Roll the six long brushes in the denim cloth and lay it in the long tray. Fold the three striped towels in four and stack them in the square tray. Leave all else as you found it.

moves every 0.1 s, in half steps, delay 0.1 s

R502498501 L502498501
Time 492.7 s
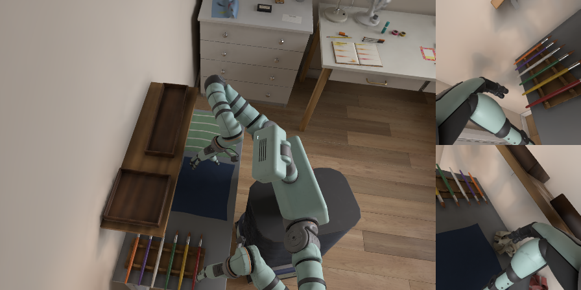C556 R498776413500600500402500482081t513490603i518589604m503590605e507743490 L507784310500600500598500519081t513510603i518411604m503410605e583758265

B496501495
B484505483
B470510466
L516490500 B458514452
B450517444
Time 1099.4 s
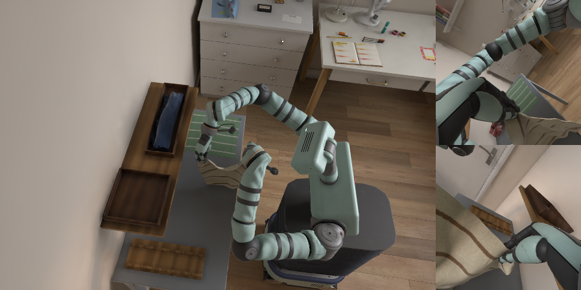C556 R496765413500599489443491418000t512538605i519544606m502540606e556751486 L537751406486599507489506401000t512463605i519461604m502460606e533756327

R499480513513480518500 L512508516
R500480516513480518500 L514508517497502501500
R498482515513482518500 L514506517497502501500
R498482515513482521500 L512506516
R498482515513482521500 L512506516499502502500
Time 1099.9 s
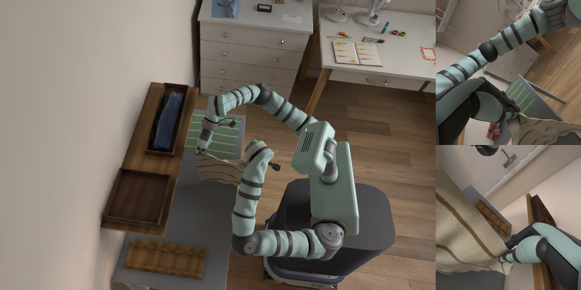C556 R494761418484599500460493408000t512538605i519544606m502540606e556750486 L539754411485599504488503401000t511463605i519461604m502460606e532756331

R499482513513482518500 L512508516497502501500e496512520
R499482513514482517500 L512506516497502501500
R499484511510486515500 L511504513
R501488507508490511500 L509502509499500502500
R500494504505494507500
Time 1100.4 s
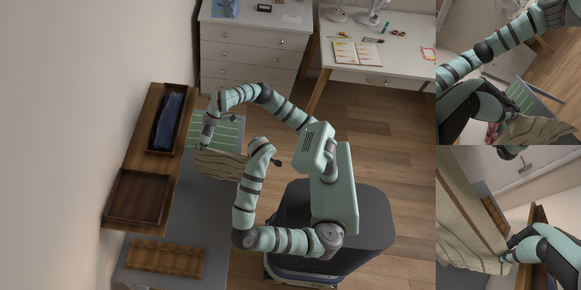C556 R492757422467594507477499403000t512538605i519544606m502540606e557749487 L542756415484599503486501401000t511463605i519461604m502460606e532757335

R502496501 L503498499
hold
hold
hold
hold
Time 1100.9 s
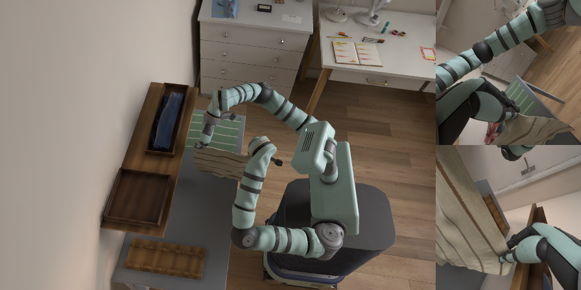C556 R492757423463593508479500402000t512538605i519544606m502540606e557749487 L542757416483599503486500401000t511463605i519461604m502460606e532757336

L503498499
hold
hold
hold
hold
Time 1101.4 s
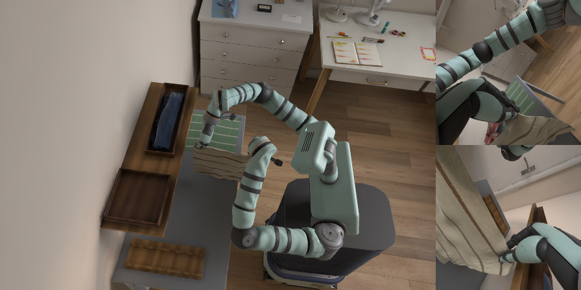C556 R492757423463593508479500402000t512538605i519544606m502540606e557749487 L542757416483599503486500401000t511463605i519461604m502460606e532757336

hold
hold
hold
hold
hold
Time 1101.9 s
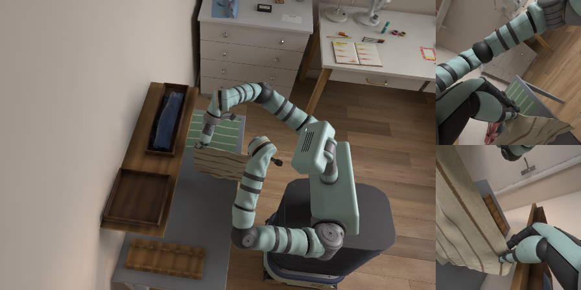C556 R492757423463593508479500402000t512538605i519544606m502540606e557749487 L542757416483599503486500401000t511463605i519461604m502460606e532757336

hold
R499506493503498499500 L501506494
R495518488 L498518487503500499500
R492530482505498498500 L495530481505500498500
R489538478510498499500 L490538476507500499500
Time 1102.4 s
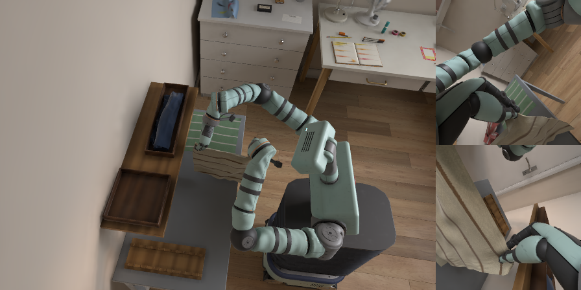C556 R492759422464593509480501402000t512538605i519544606m502540606e556750486 L542759415484599503486501401000t511463605i519461604m502460606e532759334

R489540474510498499500 L492540473507500499500
R491538470508500498500 L494538469507500499500
R494534465505500498500 L494534465
R496530461503500499500 L496532461503502499500e504552463
R495528459503500499500 L497528460504502497500e507552463
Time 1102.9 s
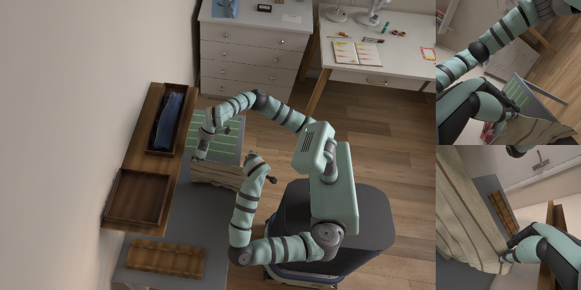C556 R488770415466593515481509402000t512538605i519544606m502540606e552754480 L539770407484598510487507401000t511463605i519461604m502460606e531772324

R495528459503500499500 L495528459e509546459
R495528459503500499500 L496528457501500498500e513542457
R495526459501500498500 L496526457503500499500e515542456
R498524458501500498500 L497526460503500499500e518542455
R497528460504500497500 L497526460502500497500e519544458
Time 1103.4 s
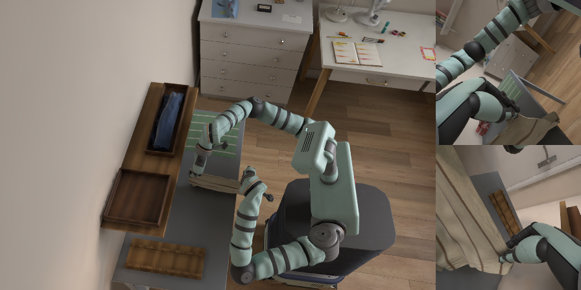C556 R487778403467593517481512402000t512538605i519544606m502540606e548756472 L538778396485598513486511402000t511463605i519461604m502460606e534784312

R495526459 L496526457502500497500
R495526459501500498500 L495526459503500499500
R498524458 L497526460
R498524458498500499500 L498526458
R497524460 L498524458499500497500
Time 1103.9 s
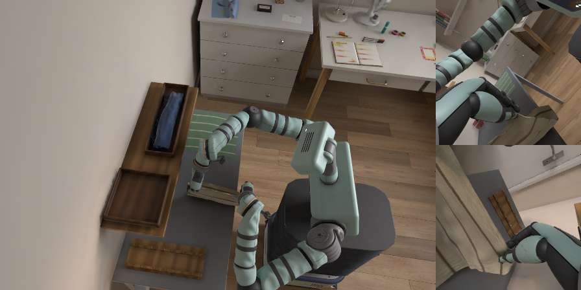C556 R485786392469593519481514403000t512538605i519544606m502540606e545759461 L536787384487598516486514402000t511463605i519461604m502460606e540794301

R497524460496500500500 L495524459
R495524459 L495524459e531532474
R495524459497500498500 L497524460498500499500
R496524461 L497526460
R499526470496500500500 L498526467497502498500
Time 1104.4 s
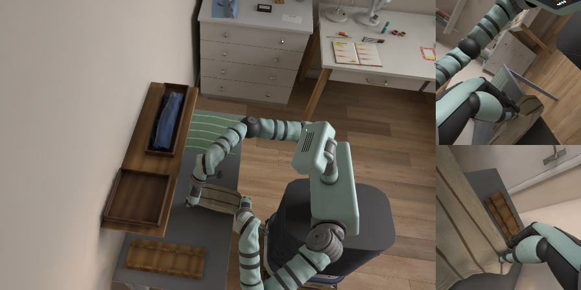C556 R483794380471594517481512402000t512538605i519544606m502540606e544763450 L534794372488598516487514402000t511463605i519461604m502460606e549802291

R502520497486500501500 L502518497489500499500
R506512531476500503500e494528565 L505510528484500500500
R508504552473500503500 L507504550481500501500
R510500556476500503500 L509502553481500501500
R510498544480500503500 L510500544486500501500
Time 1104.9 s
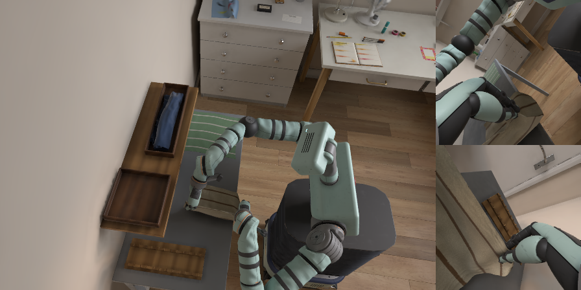C556 R483799380470595503481497402000t512538605i519544606m502540606e543770459 L534800373489599506486504401000t511463605i519461604m502460606e548800292

R508498532485500503500 L509498530490500501500
R505498519 L506496515
L503496506
hold
hold
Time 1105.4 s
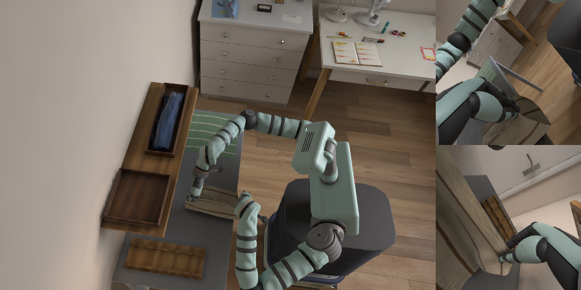C556 R484800387468595493481486403000t512538605i519544606m502540606e545774470 L536800380488599498486496401000t511463605i519461604m502460606e542794298

hold
hold
L503498502e498512508
L503498504
hold
hold
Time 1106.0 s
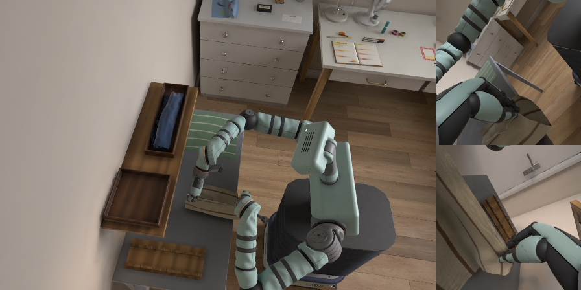C556 R484800387468595493481486403000t512538605i519544606m502540606e545774470 L536800380488599498486496401000t511463605i519461604m502460606e542796299

L503496502
hold
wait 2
R504490505502500501500 L503488506
R504480509505500503500 L502478513503500499500
R505468516509500505500 L503470520506500501500
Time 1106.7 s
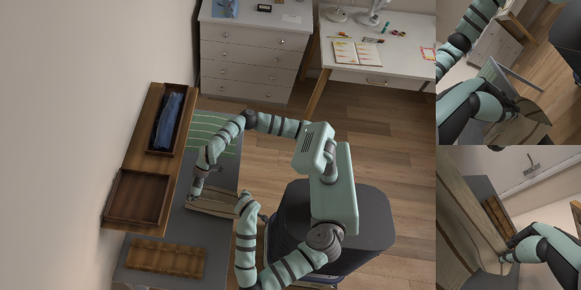C556 R484799388468595494481487403000t512538605i519544606m502540606e545774470 L536799381488599498486497401000t511463605i519461604m502460606e541795300

R504462518511500504500 L505464523506500501500
R505458519511500504500 L504458525506500501500
R504458521512500507500 L504458525508500502500
R503458520512500507500 L503460527508500502500
R503458520513500505500 L502458526508500502500
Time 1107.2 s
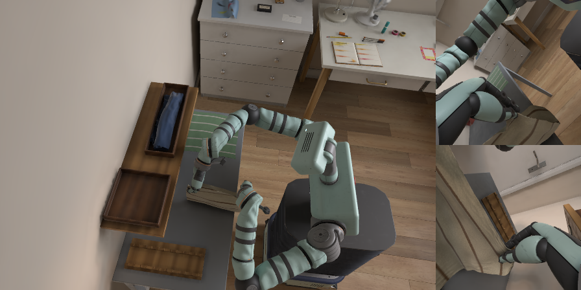C556 R485789393463593504481497402000t512538605i519544606m502540606e546766471 L536789388487599505486503401000t511463605i519461604m502460606e537789305

R501458519512500507500 L500458525506500501500e487490527
R498458520512500507500 L498458524507500499500
R494458519510500506500 L495458522
R492458518510500508500 L492460518504500500500
R494466515508500507500 L492466514504500500500
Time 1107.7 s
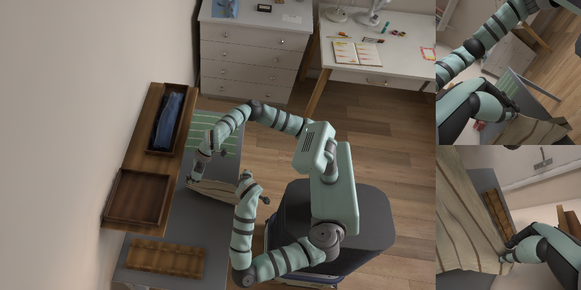C556 R483778399458590514481506402000t512538605i519544606m502540606e547758470 L534778394487599510486508401000t511463605i519461604m502460606e534783311

R496474511504500505500 L494474510
L499486506502500501500
hold
R503496499
L503496499
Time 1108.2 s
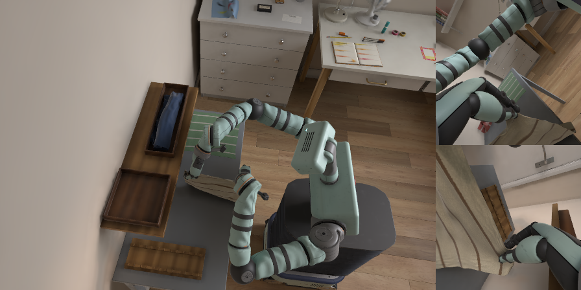C556 R482774401456588516481509402000t512538605i519544606m502540606e548755470 L533774396487598512486510401000t511463605i519461604m502460606e533780314

hold
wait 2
R501502489502500501500 L501502489502500501500
R499506477 L499506477503500499500
R499510465 L498510462503500499500
R498514458 L497514455503500499500e518534464
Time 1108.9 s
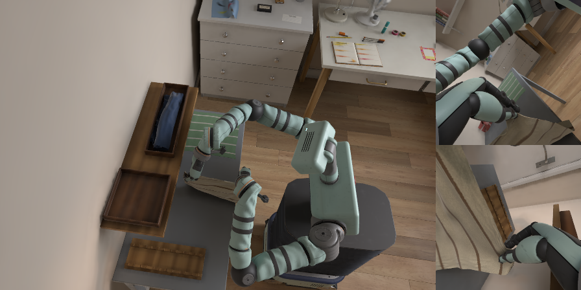C556 R482775398456588517481509402000t512538605i519544606m502540606e547755467 L533775394487598513487511402000t511463605i519461604m502460606e534782311

R497516455502500501500 L497516452503500499500e520538463
R496514457 L496516454503500499500
R496514457 L497516455
R496516457497500501500 L496516457
R498516458 L496516457499502497500
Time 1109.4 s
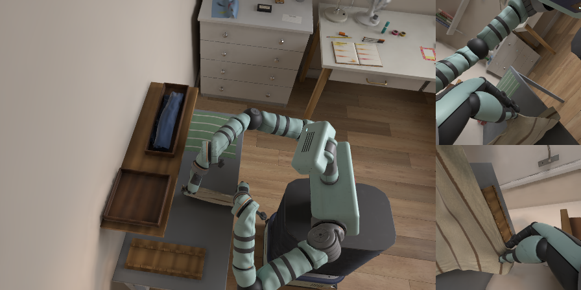C556 R480780386456588518481510402000t512538605i519544606m502540606e545757457 L531780381487598516487514402000t511463605i519461604m502460606e540790300

R497518460496500503500 L495518459
R497524464495500502500 L498524462498500499500
R498532471493500501500 L499530470496500500500e521530479
R501538482491500500500e495524493 L500538479494500499500e516532488
R501542494491500500500 L500542488493500501500e515532494
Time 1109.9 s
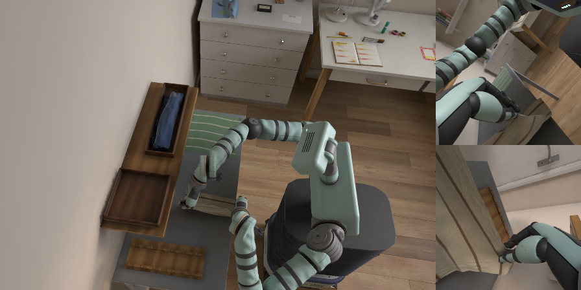C556 R479787375456588514481506402000t512538605i519544606m502540606e544761448 L530787370488598515486513402000t511463605i519461604m502460606e547796291

R504542505489498499500 L503542499493500501500
R505540516486498497500 L506540510490500501500
R506530531480500496500 L506532526486500501500
R508520543475500495500 L506520538484500500500
R508512543478498495500 L509510537485500498500
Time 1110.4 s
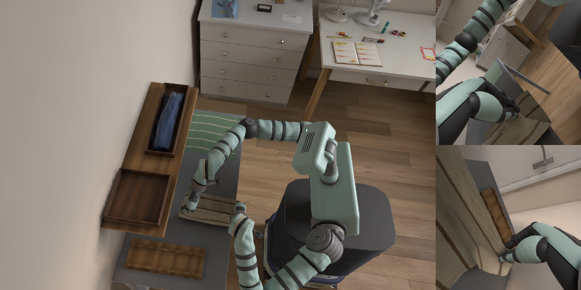C556 R479799377458591501481492402000t512538605i519544606m502540606e543772461 L530799371488599505486503401000t511463605i519461604m502460606e547800293

R507506536484498496500 L507504529488500500500
R506500517492500498500 L506500515
R504498505
hold
hold
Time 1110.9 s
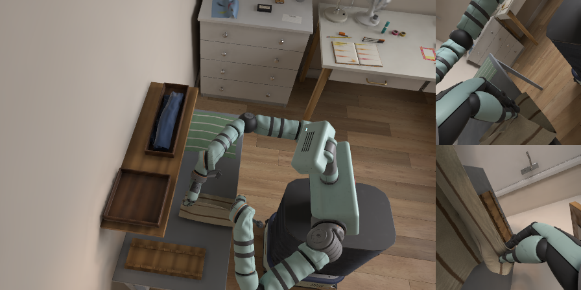C556 R480801383460591491481483403000t512538605i519544606m502540606e544775467 L531801376488599498486496401000t511463605i519461604m502460606e544797296

hold
hold
R503496504
hold
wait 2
R503502511498500499500 L504504509496502500500
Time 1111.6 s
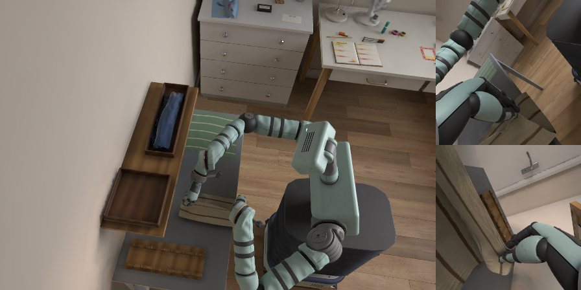C556 R480801383460591492481483403000t512538605i519544606m502540606e544775467 L531801376488599498486497401000t511463605i519461604m502460606e544798296

R506510522497500498500 L505510516493502501500
R507514529497500496500 L505514523493504501500
R509516530496500495500 L507516524491504500500
R507516529495502497500 L505516523491504500500
R507518529497502498500 L505516523491504500500e485512531
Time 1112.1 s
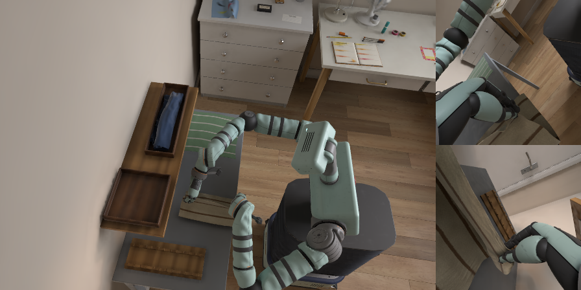C556 R481804388463592489481481404000t512538605i519544606m502540606e545778472 L532805380488599493484491402000t511463605i519461604m502460606e541797301

R507520529497500496500 L506520522493504501500
R507524524497498494500 L506524522493502501500
R504524521 L506524522494500499500
R504526521497500496500 L505526519494500499500
R505526519497498494500 L505526519496500500500
